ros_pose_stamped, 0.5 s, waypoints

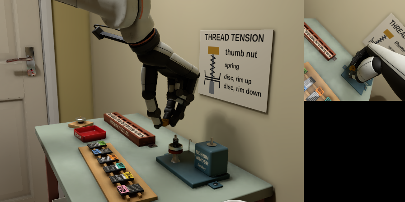R 688 -205 110, 0 0 -100, 91 41 0, 18, tips 22 46 176, 33 86 178, 9 84 178, -14 61 79, -31 60 72. Camera 435 -875 315, 31 93 -22, 95 -31 0
pose: {position: {x: 0.6881, y: -0.2050, z: 0.1105}, orientation: {x: -0.543, y: -0.840, z: -0.001, w: 0.001}}
gripper: {position: 0.0177}
thumb: {thumb_x: 0.0216, thumb_y: 0.0464, thumb_z: 0.1762}
index: {index_x: 0.0334, index_y: 0.0863, index_z: 0.1775}
middle: {middle_x: 0.0091, middle_y: 0.0844, middle_z: 0.1777}
ring: {ring_x: -0.0144, ring_y: 0.0609, ring_z: 0.0791}
little: {little_x: -0.0313, little_y: 0.0598, little_z: 0.0719}

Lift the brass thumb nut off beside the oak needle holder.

pose: {position: {x: 0.6695, y: -0.1647, z: 0.0960}, orientation: {x: -0.701, y: -0.713, z: 0.000, w: 0.000}}
gripper: {position: 0.0027}
thumb: {thumb_x: 0.0225, thumb_y: 0.0580, thumb_z: 0.1733}
index: {index_x: 0.0326, index_y: 0.0812, index_z: 0.1761}
middle: {middle_x: 0.0088, middle_y: 0.0796, middle_z: 0.1752}
ring: {ring_x: -0.0147, ring_y: 0.0612, ring_z: 0.0786}
little: {little_x: -0.0308, little_y: 0.0597, little_z: 0.0719}
